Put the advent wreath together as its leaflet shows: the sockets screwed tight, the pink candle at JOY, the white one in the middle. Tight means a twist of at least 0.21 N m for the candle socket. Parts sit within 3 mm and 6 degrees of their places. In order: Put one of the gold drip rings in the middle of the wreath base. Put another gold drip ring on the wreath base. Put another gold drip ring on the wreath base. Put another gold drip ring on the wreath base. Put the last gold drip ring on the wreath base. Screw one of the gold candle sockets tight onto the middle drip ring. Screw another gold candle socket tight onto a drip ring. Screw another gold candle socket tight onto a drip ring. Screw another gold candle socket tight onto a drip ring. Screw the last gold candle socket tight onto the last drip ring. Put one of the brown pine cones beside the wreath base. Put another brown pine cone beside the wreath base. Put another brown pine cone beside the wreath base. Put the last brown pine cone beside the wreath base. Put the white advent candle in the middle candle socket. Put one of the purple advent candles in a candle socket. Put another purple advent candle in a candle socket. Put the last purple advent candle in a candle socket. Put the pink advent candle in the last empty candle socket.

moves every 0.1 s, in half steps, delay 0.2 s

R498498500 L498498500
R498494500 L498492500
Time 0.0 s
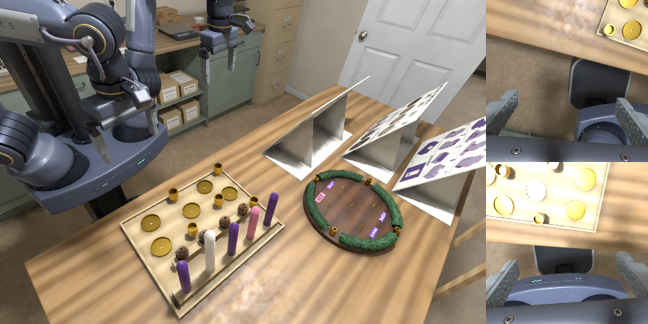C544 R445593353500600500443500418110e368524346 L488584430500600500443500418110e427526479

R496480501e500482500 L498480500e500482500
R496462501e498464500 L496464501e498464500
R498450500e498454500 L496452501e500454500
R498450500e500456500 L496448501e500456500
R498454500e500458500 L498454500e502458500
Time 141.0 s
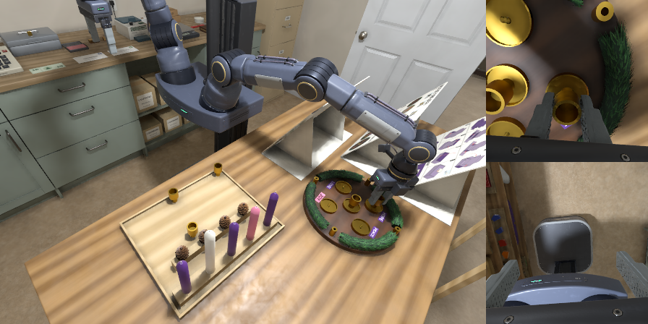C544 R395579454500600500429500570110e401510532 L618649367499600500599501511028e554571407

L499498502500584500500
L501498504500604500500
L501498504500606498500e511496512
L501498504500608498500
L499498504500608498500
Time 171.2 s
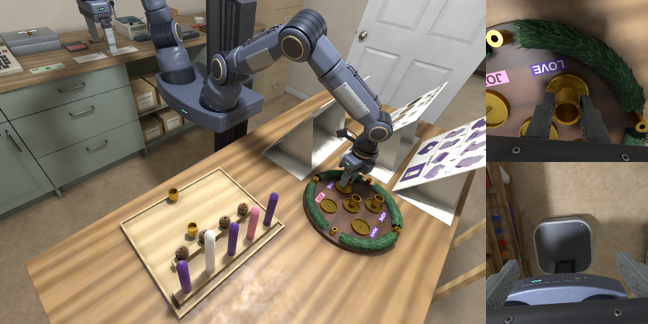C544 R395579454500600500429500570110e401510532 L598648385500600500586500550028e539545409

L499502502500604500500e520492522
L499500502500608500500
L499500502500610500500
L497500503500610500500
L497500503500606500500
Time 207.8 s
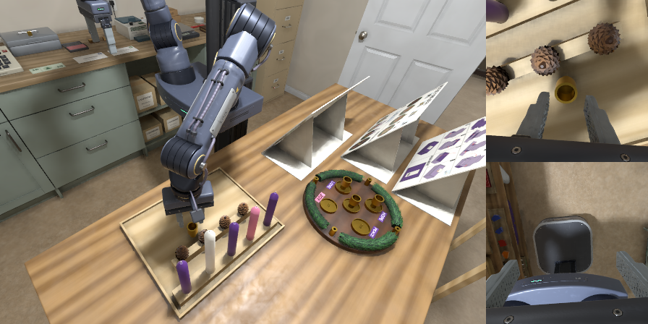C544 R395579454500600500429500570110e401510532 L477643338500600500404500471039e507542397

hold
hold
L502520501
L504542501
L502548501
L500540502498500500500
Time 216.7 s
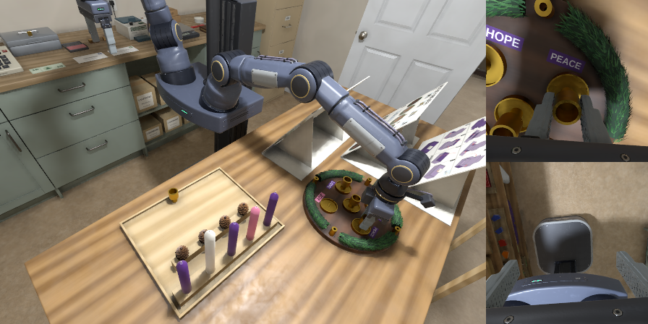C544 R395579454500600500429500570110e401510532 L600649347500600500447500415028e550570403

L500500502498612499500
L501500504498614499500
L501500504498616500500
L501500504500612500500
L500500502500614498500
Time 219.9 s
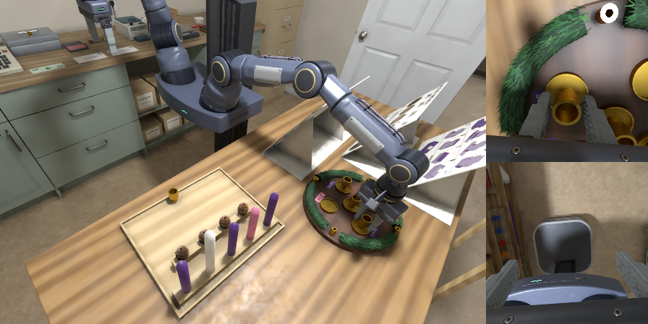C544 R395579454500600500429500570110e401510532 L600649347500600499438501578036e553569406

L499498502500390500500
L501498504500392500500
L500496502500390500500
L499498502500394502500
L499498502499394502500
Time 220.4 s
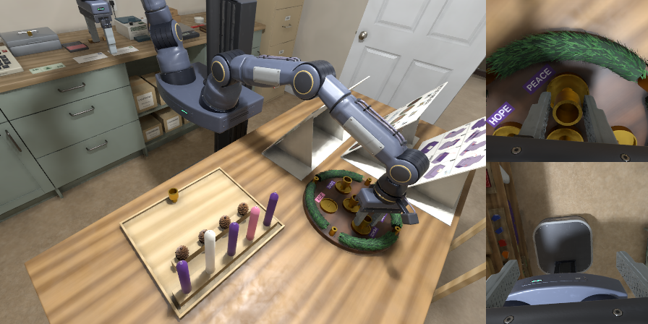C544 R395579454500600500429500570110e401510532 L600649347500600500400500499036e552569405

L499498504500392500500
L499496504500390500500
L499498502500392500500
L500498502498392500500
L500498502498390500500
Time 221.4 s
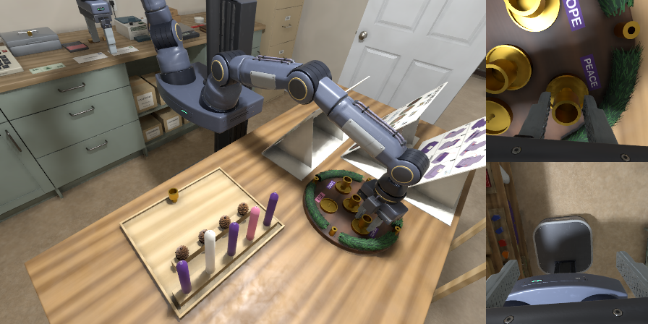C544 R395579454500600500429500570110e401510532 L600649347500600500551500414036e548570402

L501498504498390500500
L500496502500398500500
L499498502500438500500
L499498502500476500500
hold
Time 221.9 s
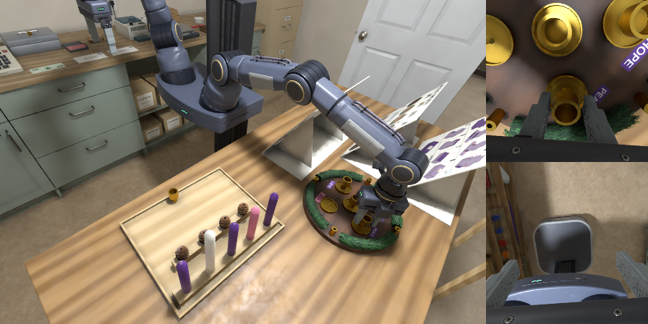C544 R395579454500600500429500570110e401510532 L601649347500600500599500490036e546570400

hold
L500500502500500500488
hold
hold
L499496504
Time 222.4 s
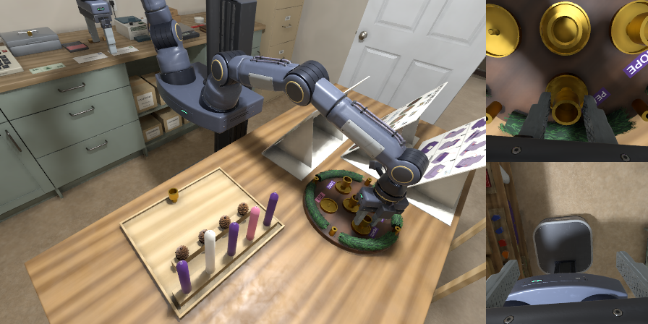C544 R395579454500600500429500570110e401510532 L600649347500600500600500494036e546570400

hold
hold
L501496504500508500495
L501496504500544500500
L501496504500584500500
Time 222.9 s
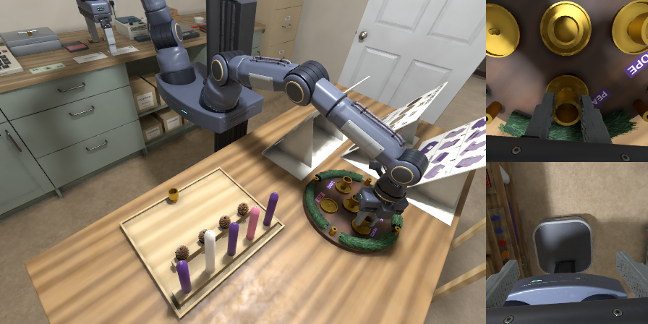C544 R395579454500600500429500570110e401510532 L600649347500600500600500494028e546570400

L501496504500604500500
L501496504500610500500
L501496504500608498500
L501496504500608498500
L501496504500608500500
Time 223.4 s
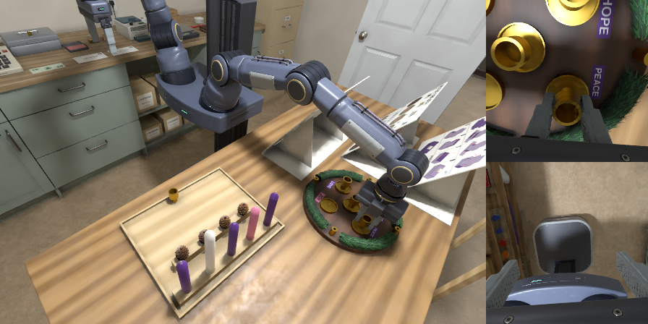C544 R395579454500600500429500570110e401510532 L600649347500600500564500423028e547570401

L501496504500608500500
L501496504500610498500
L501496504500608498500
L501496504500608498500
L501496504500608498500
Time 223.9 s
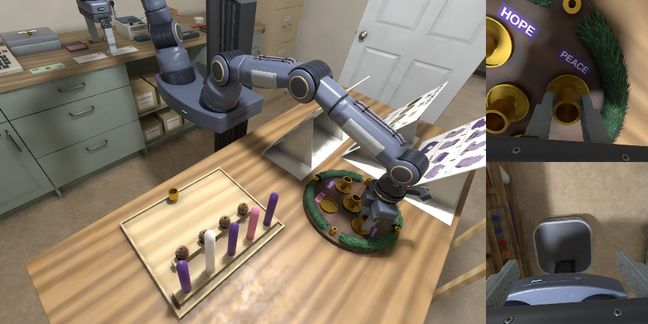C544 R395579454500600500429500570110e401510532 L600649347500600500471500404028e549570403

L501496504500608498500
L500496502500608500500
L500496502500610500500
L500496502498612499500e515500511
L500496502498610499500
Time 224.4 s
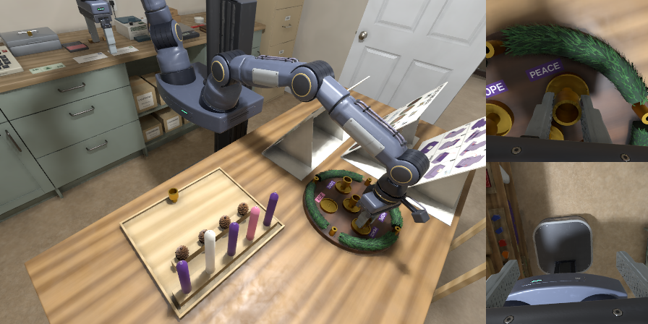C544 R395579454500600500429500570110e401510532 L600649347500600500404500472028e551570404

L501496504500606498500
L501496504500608498500
L500496502500608498500
L500496502500610498500
L500496502498608499500
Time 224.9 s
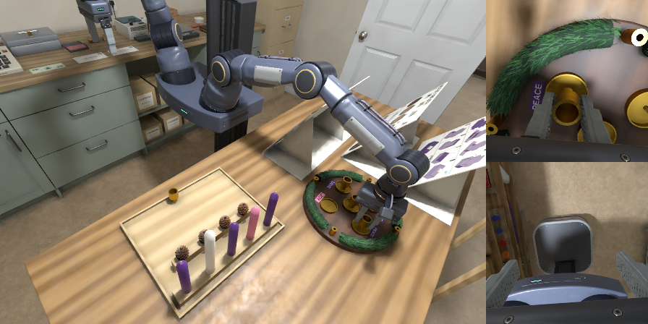C544 R395579454500600500429500570110e401510532 L600649347500600500425500566028e553570406

L501496504498608499500
L501496504498608499500
L501496504498608499500
L500498502500600498500
L500496502500566500500
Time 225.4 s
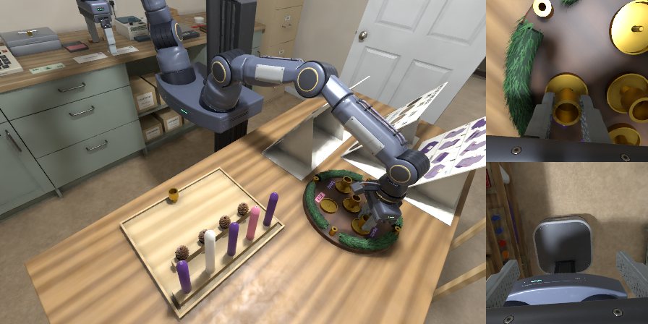C544 R395579454500600500429500570110e401510532 L600649347500600500515500599028e554570408

hold
hold
hold
L501496504498500500510
L501496504498500500508
hold
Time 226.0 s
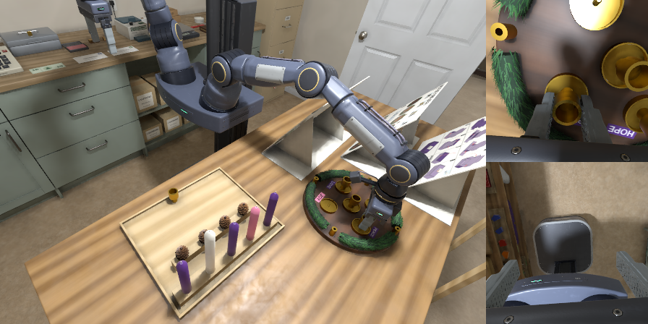C544 R395579454500600500429500570110e401510532 L600649347500600500551500586028e555571408

hold
hold
L499498502500500500500
L499500502500476500500
L499500502500434500500
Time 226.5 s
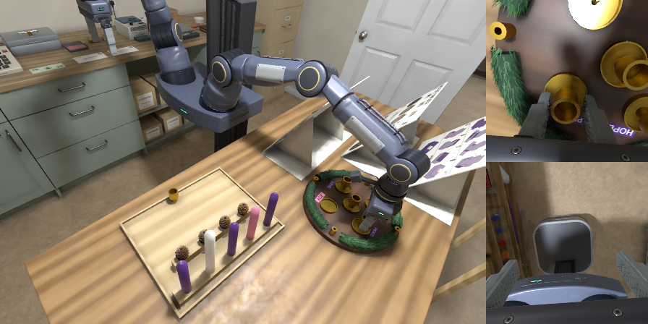C544 R395579454500600500429500570110e401510532 L601649347500600500551501586036e555571408

L499498502500404500500
L496498501500390500500
L499498502500392500500
L499498502498392500500
L500498502498392500500
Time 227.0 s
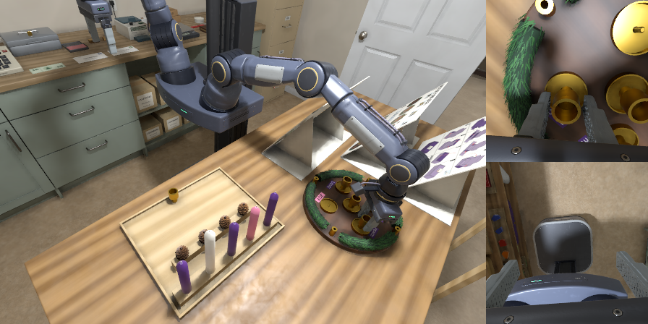C544 R395579454500600500429500570110e401510532 L600649347500600500493500600036e554570407

L499498502500392502500
L499498502500390502500
L499498502500392500500
L499496504500390500500
L499498502499392502500
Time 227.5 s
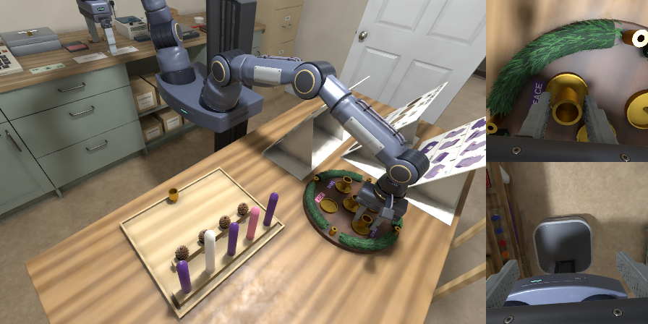C544 R395579454500600500429500570110e401510532 L600649347500600500412500548036e552570406

L500498502499390502500
L500498502500394500500
L499498502500392500500
L499498502500392502500
L501498504500390502500
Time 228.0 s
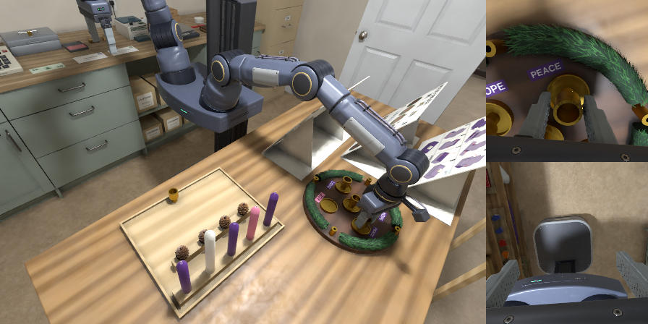C544 R395579454500600500429500570110e401510532 L600649347500600500412500452036e550569404

L500498502500392500500
L499498502500392500500
L499498504498394500500
L499498504498392500500
L500496502500390500500
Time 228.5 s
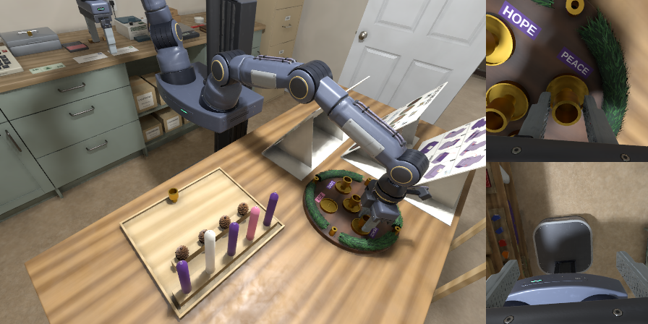C544 R395579454500600500429500570110e401510532 L600649347500600500493500400036e549570402

L499498502500392502500
L499498502500392502500
L501498504500390500500e500502500
L500498502500392500500
L500498502498416500500
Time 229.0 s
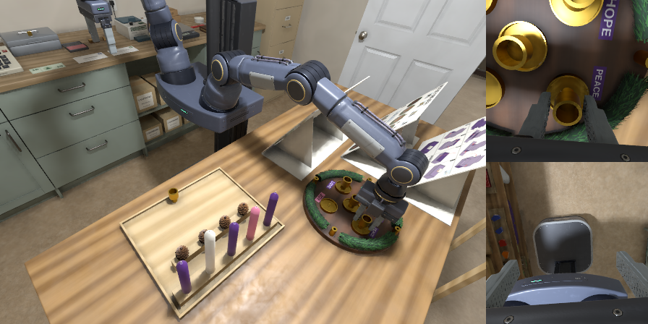C544 R395579454500600500429500570110e401510532 L600649347500600500580500440036e547570401

L499498502500460500500
hold
hold
hold
L501498504498500500487
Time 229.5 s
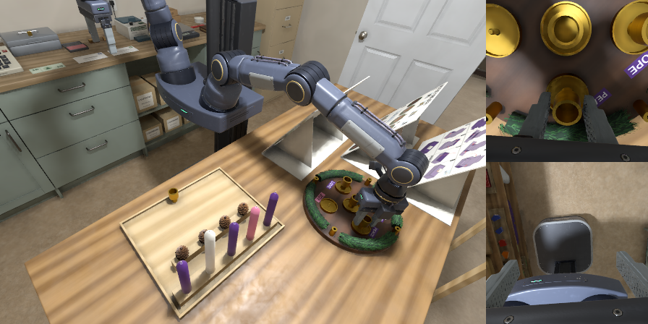C544 R395579454500600500429500570110e401510532 L600649347500600500600500494036e547570400

hold
hold
hold
hold
hold
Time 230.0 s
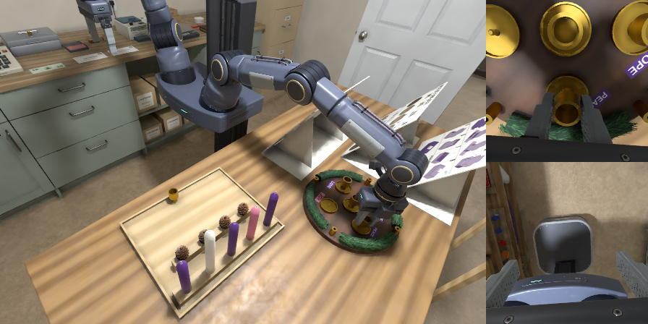C544 R395579454500600500429500570110e401510532 L600649347500600499600500494029e547570401

L500498502500524498500
L500498502500566498500
L500498502500598498500
L500498502500608498500
L500498502500606498500
L500498502500608498500
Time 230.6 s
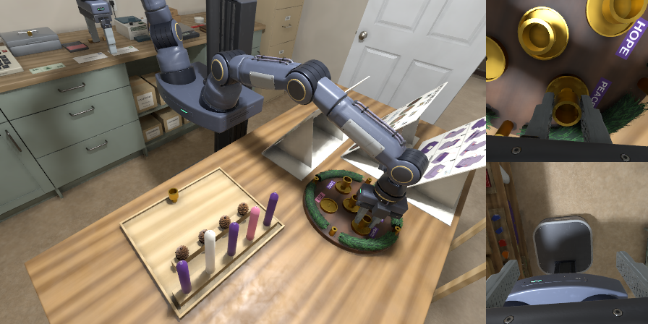C544 R395579454500600500429500570110e401510532 L600649347500600500589500454028e547570401

L500498502500610498500
L499496502500608498500
L499496502498610499500
L499496504498608499500
L499496504498608499500
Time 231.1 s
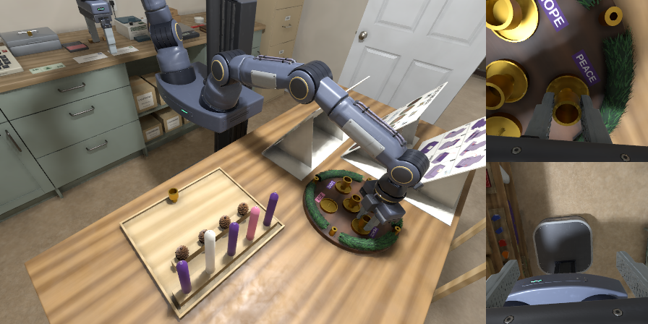C544 R395579454500600500429500570110e401510532 L600649347500600500510500400028e549570402

L499496504500608500500
L499496504500610500500
L499496504500606500500
L499496504500608500500
L501496504500608498500
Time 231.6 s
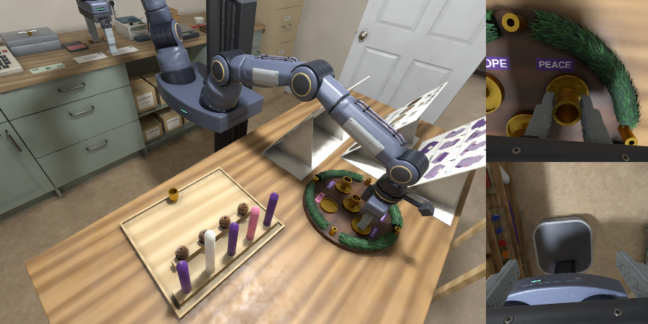C544 R395579454500600500429500570110e401510532 L600649347500600500422500438028e550569404

L501496504500610498500
L501496504500608498500
L501496506500610498500
L501496506500610498500
L501496506500610498500
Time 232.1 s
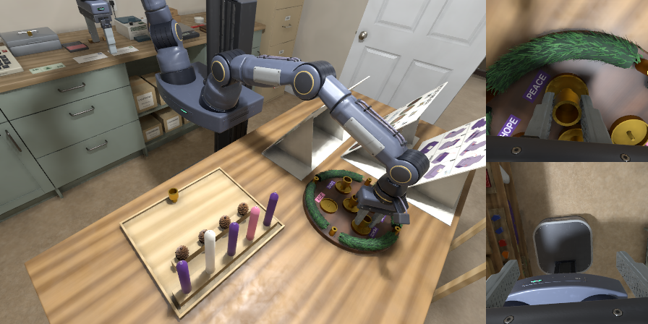C544 R395579454500600500429500570110e401510532 L600649347500600500405500531028e552570405

L501496504500608498500
L501496504500608498500
L501496504498608499500
L503496503498608499500
L503496503498610499500
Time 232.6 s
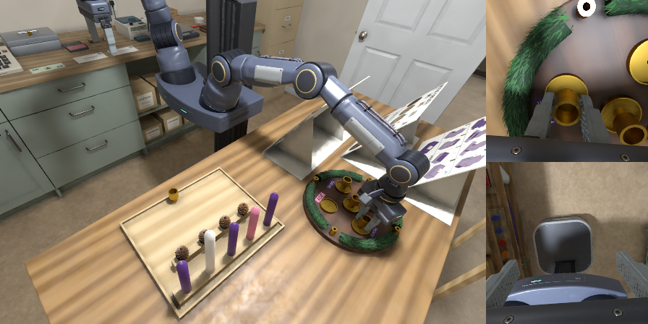C544 R395579454500600500429500570110e401510532 L600649347499600500476500597028e554570407

L503496503498584499500
L503496503498542499500
hold
hold
L503496503498500499510
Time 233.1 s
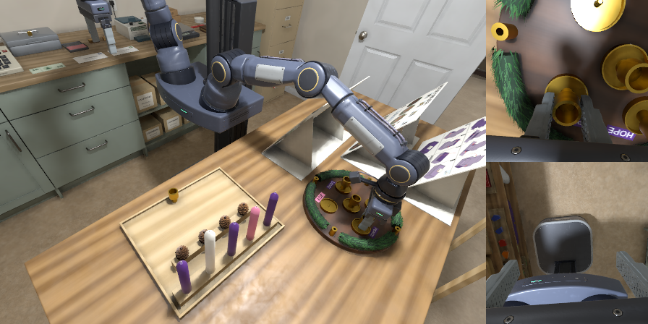C544 R395579454500600500429500570110e401510532 L600649347500600500551500586028e555571408

L503496503498500499508
hold
hold
L498498500500492500500
L498498500500454502500
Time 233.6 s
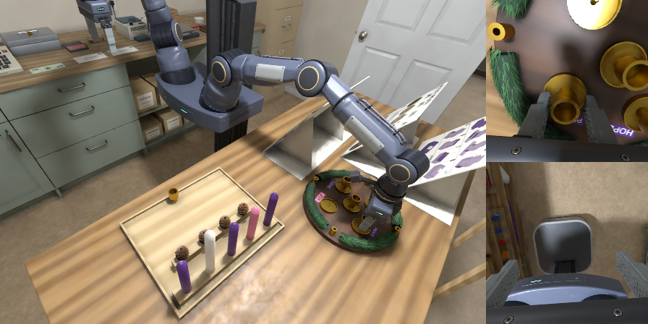C544 R395579454500600500429500570110e401510532 L601649347500600500552500586036e555570408

L499498502500414502500
L499498502500396500500
L499498502500392500500
L499498502500392500500
L501498504500390500500e500502502
